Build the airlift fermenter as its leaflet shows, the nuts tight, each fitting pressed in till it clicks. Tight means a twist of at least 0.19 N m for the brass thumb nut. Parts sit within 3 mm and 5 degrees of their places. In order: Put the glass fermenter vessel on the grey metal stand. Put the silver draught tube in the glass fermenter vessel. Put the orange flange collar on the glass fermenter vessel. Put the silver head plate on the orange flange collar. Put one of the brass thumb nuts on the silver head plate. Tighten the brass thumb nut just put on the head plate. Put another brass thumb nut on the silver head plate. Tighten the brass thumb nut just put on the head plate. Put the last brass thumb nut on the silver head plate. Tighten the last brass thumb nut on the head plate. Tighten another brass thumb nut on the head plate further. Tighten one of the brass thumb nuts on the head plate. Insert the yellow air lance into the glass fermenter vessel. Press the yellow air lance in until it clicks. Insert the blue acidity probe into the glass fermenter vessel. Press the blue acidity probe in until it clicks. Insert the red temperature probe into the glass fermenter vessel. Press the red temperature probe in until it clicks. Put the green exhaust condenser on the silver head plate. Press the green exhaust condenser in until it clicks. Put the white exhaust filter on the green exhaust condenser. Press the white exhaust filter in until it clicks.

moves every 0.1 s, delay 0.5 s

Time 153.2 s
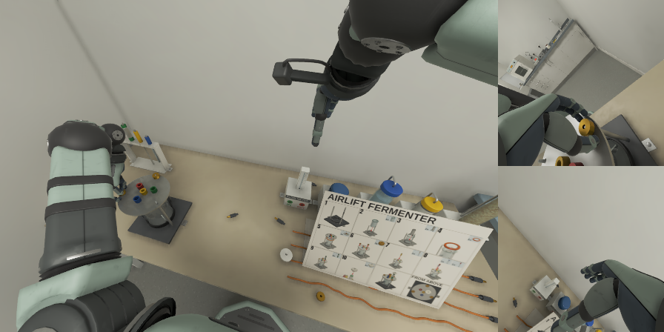C547 R533552325500600499528501596080t513490603i518589604m503590605r489590602e563507247 L386630340499600500497500600034t512484604i520438605m505438605r492466555e417555312

L501499498500445500500
L501499499501445500500
L501499499501446501500
L501499498500446501500e496476473
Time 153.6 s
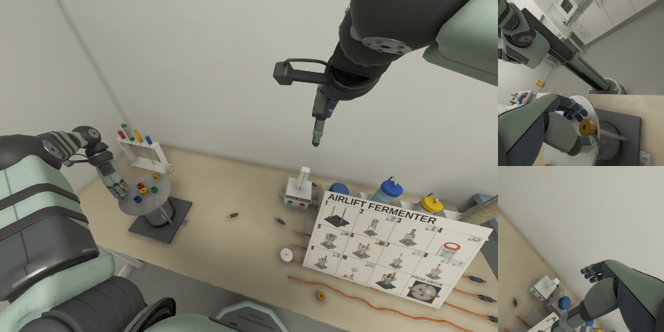C547 R533552325500600499528501596080t513490603i518589604m503590605r489590602e564508247 L387630340499600500427500568034t512484604i520438605m505438605r492466555e402554301

L500499499500445501500e508472485
L500498500501445500500e520469499
L500498500501445500500e531469511
L501498500501444500500e541472523
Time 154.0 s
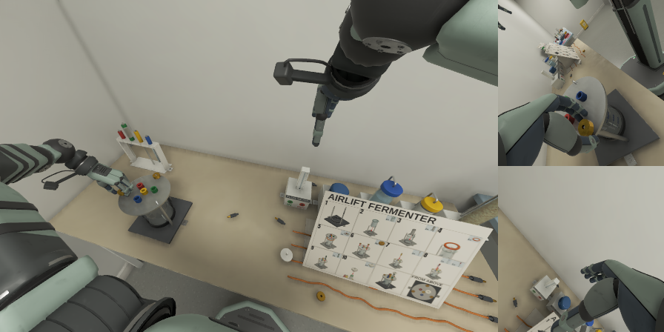C547 R533552325500600499528501596080t513490603i518589604m503590605r489590602e564508247 L388630340500600499400500495034t512484604i520438605m505438605r492466555e392547287

L501498501501444500500e547477529
L500498501501445500500
L500499500501445500500e543485519
L500499499501445500500
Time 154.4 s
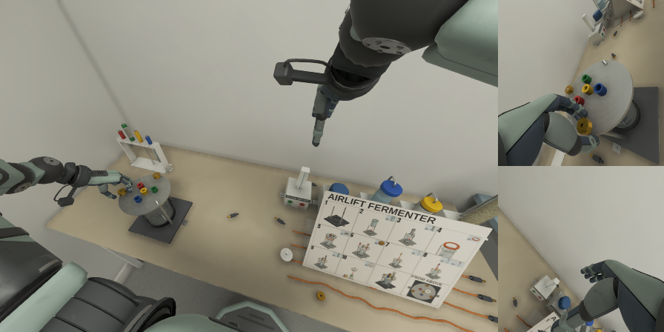C547 R533552325500600499528501596080t513490603i518589604m503590605r489590602e564508247 L388631340500600499433499426034t512484604i520438605m505438605r492466555e395535280

L500498499501447500500
L500498500501453500500
L501498500500461501500
L500499499500474501500
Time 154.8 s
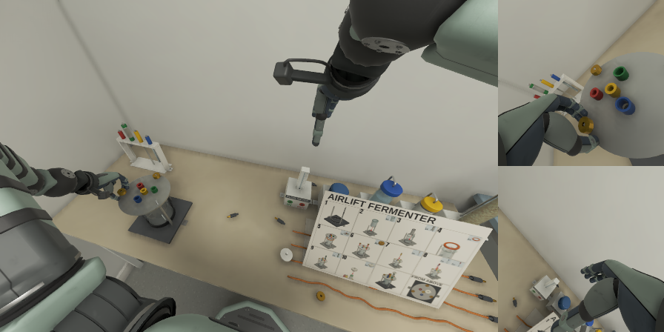C547 R533552325500600499528501596080t513490603i518589604m503590605r489590602e563508247 L387630340501600499516499401034t512484604i520438605m505438605r492466555e417523290

L500499499501488500500
hold
hold
hold
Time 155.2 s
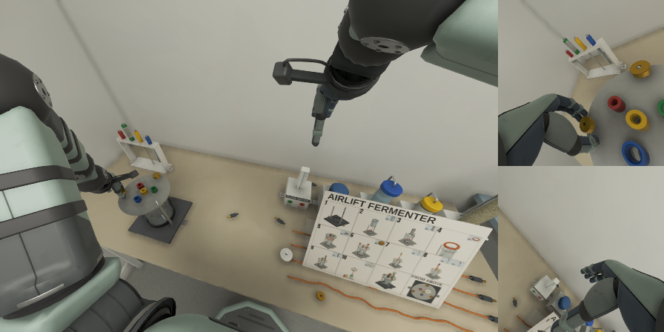C547 R533552325500600499528501596080t513490603i518589604m503590605r489590602e563508247 L387630340501600500576499435034t512484604i520438605m505438605r492466555e434522299

hold
hold
hold
hold
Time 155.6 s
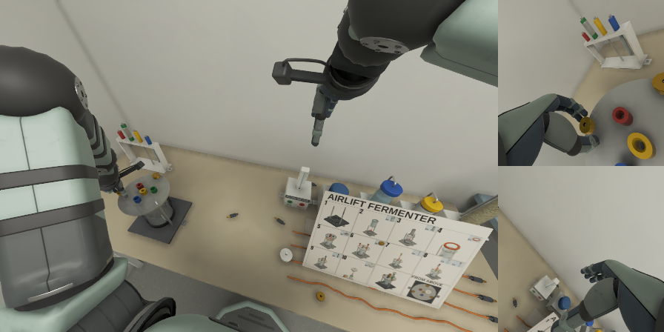C547 R533551325500600499528501596080t513490603i518589604m503590605r489590602e563507247 L387630340501600500586500449034t512484604i520438605m505438605r492466555e437523300

L500499499
hold
hold
L500499499t500499500i500501500
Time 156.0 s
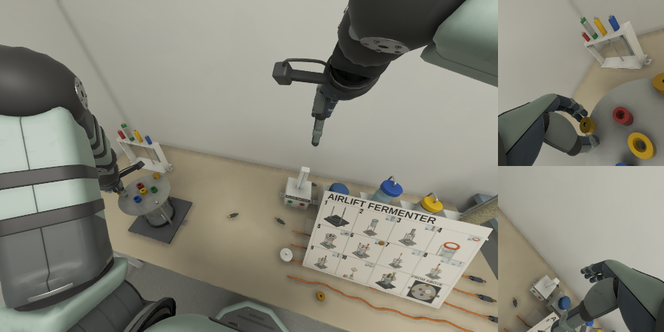C547 R533552325500600499528501596080t513490603i518589604m503590605r489590602e563508247 L387630340501600500586500449034t512484604i520438605m505438605r492466555e437523300

L500498500t500496500i500505500m500503500
Lt500495500m500504500
L500499499500502500500t500495500i500505500m500504500
L500499499500513500500t500496500m500504500
L501499498500527500500t500496499i500503499m500501500
L501499498500540500500t501490498i499505499m500503499r500500498
L500500498500548500500t501483495i499508498m500506498
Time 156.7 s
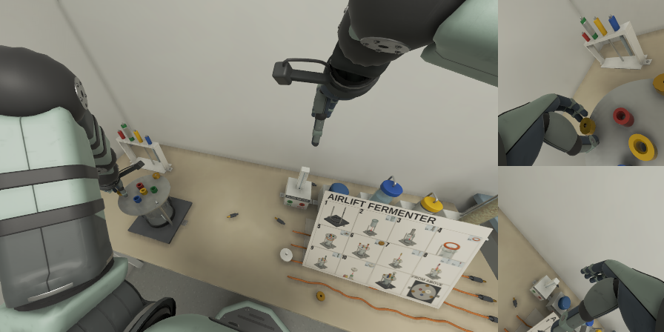C547 R533552325500600499528501596080t513490603i518589604m503590605r489590602e563508247 L387630341501600500586499449029t512482604i520441605m505439605r492466555e437523300

L499499499500553500500t501483494m499507497r500500497
L499499499500555500500t500482494i499510497m499508497
L500499500501556500500r500500498
L500499500501556500500m500507498r500500498
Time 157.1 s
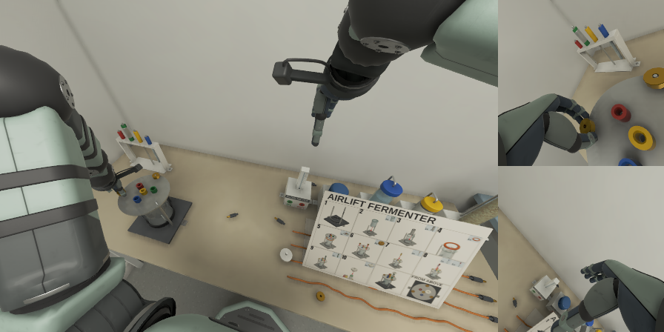C547 R533552325500600499528501596080t513490603i518589604m503590605r489590602e563507247 L387630341501600500570499428021t513478604i520445605m505443605r492466555e428522295

L501499499501556500500t498485496i498507498m500505499r500500498
L501499499500556500500t498488497i499505499m500503500r500500498
L501499499500556500500t497492498i499504499m500501500r500500498
L501499499500556500500t498494498i500503499r500499498
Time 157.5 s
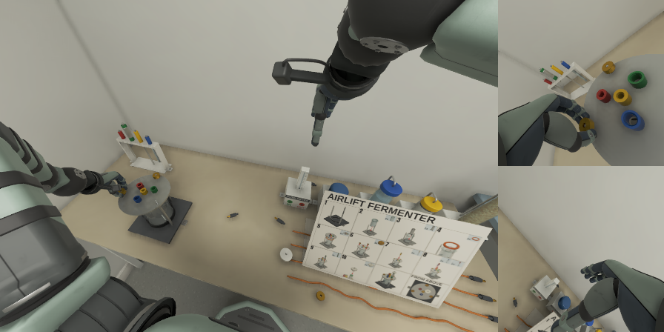C547 R533551325500600499528501596080t513490603i518589604m503590605r489590602e563508248 L387630341501600499502499400017t515476604i520446605m505445604r492466552e410526289

L502500499500557500500t497496499i500502500m501500500
L502500499500556500500t498496499i500501500m501499500r500499500
L501499499500555501500t498496499r500500501
L500499498500555501500t498497499i500499500m500499500r500500502e499534513
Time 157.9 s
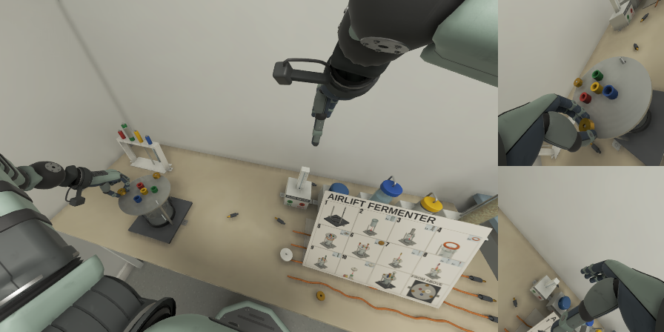C547 R533551325500600499528501596080t513490603i518589604m503590605r489590602e563508248 L388630341500600499438500422018t514476604i520447605m505445605r492466550e402535290

L501499498500556500500r500500502
L502498498499556500500t498496499i499502499m500501499r500500502
L502499499499556500500t499491498i499504499m500503499r500500501e525503526
L502499499500556500500t501485496i499507498m499506498r500500499e532493527
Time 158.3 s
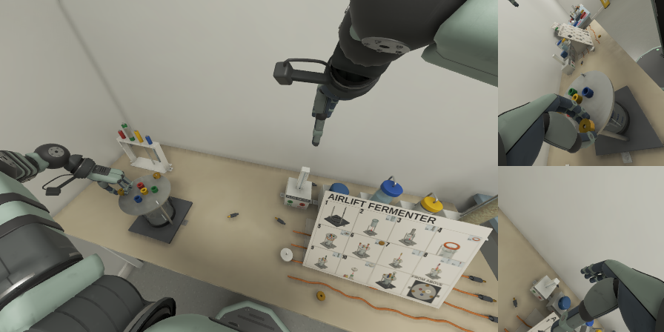C547 R533551325500600499528501596080t513490603i518589604m503590605r489590602e564508247 L388630341500600499400500491020t513479605i520447605m505445605r492465548e394552293

L502498498500555500500t501481494i499509497m499508497r500500498e536489526
L502498498500553501500t501482495e541493527
L501498498499543501500t500484495i499507498m500506498r500499498e540497524
L502498497499531500500t499487497i499506499m500504499e540499521
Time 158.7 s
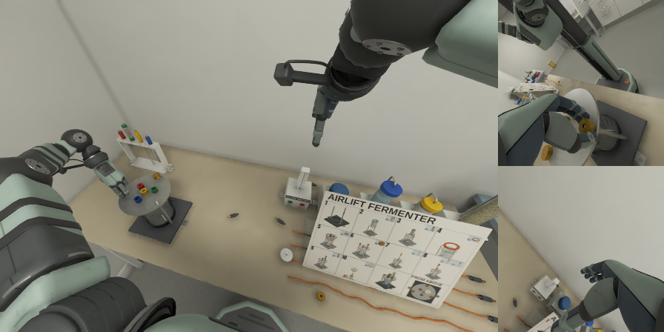C547 R533552325500600499528501596080t513490603i518589604m503590605r489590602e564508247 L387630340499600500423499564020t513478604i520446605m506444605r492465551e397563299

L502498497499523500500t498491498i499504499m500502500r500499498
L502498497500515500500t499496499i500502499m500501499r500501500
L502498498500507501500t500499500i500500499m500500499r500501501
Lt500500499
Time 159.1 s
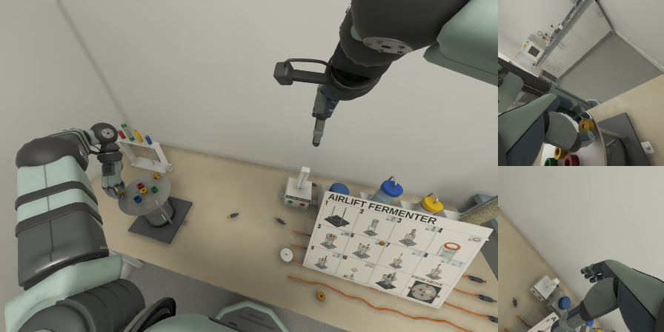C547 R533551325500600499528501596080t513490603i518589604m503590605r489590602e564508247 L387630340500600501490498600017t514476604i520447605m505446604r492465549e411559310

Lt499500500i499500500m500499500
Lt499501500i500499500
Lm500498500
Lt499505499i500494500m500495500r500500501
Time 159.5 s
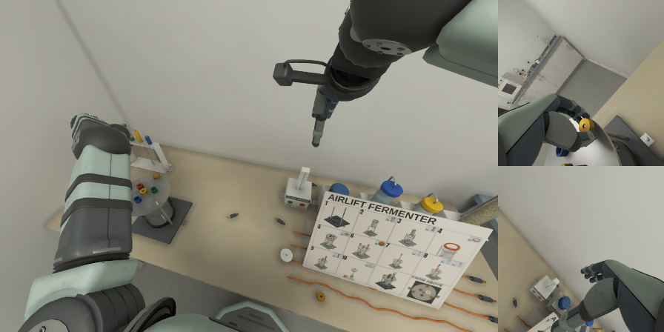C547 R533552325500600499528501596080t513490603i518589604m503590605r489590602e564507246 L387630340500600500526500597019t514477604i520446605m505445605r492464547e428559317

Lt499506500m500495501r500501504
Lt499504500i500495500m500496501r500501505
Lr500501504
L500499497501493500500t499500500r500500503e489493494
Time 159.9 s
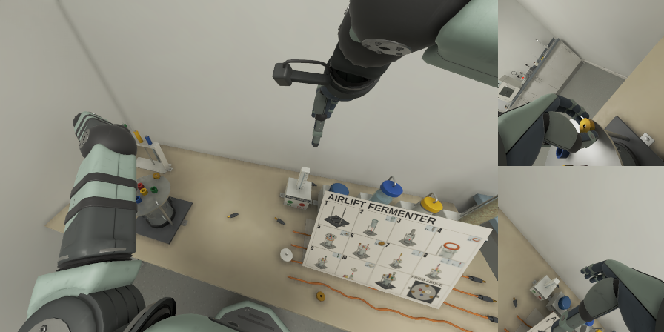C547 R533552325500600499528501596080t513490603i518589604m503590605r489590602e564508247 L387630341500600500527500596022t515479605i520445605m505444604r492465549e429559318

L500499497501480500500
L501500497501466500500
L501499498500455500500
L502499497500448499500
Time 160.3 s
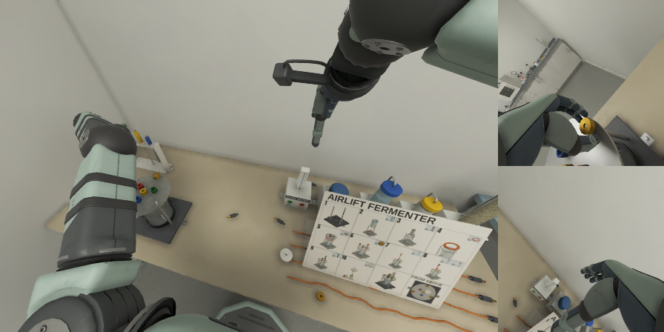C547 R533552325500600499528501596080t513490603i518589604m503590605r489590602e563508247 L387630341499600500527500596032t514484604i520439605m505439605r492466553e429559318

L503498498500445499500
L503499499500445500500
L502499499500445501500
L501499498500445501500m500499500
